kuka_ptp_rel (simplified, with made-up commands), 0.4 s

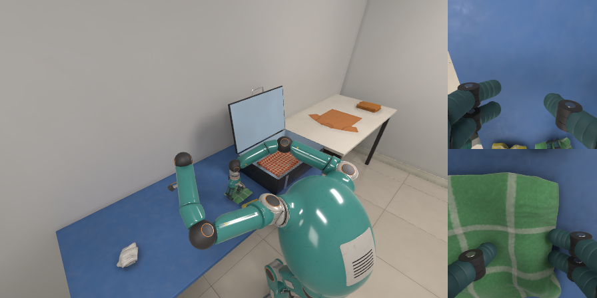R joints 140 5 -109 64 -56 65 148, 454 185 17, 1 -1 -100, -31 95 -1, 48, tips 0 -33 145, 12 32 146, -12 32 147. L joints 124 127 -73 109 -68 110 14, 329 504 252, 1 -1 -100, 100 0 1, 40, tips 0 29 145, 12 -28 146, -12 -28 146. Torso joints 365. Base. Camera -370 674 1011, 74 -38 -56, -46 -89 -1

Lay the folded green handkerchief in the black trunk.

R: PTP_REL {A1 -0.10, A2 -0.13, A3 -0.02, A4 -0.12, A5 -0.14, A6 0.00, A7 -0.38}
R: GRIP(34.5)
R: SET_thumb({thumb_x 0.0, thumb_y 7.2, thumb_z -0.1})
R: SET_index({index_x 0.0, index_y -7.0, index_z -0.5})
R: SET_middle({middle_x 0.0, middle_y -7.8, middle_z 0.0})
L: GRIP(40.0)
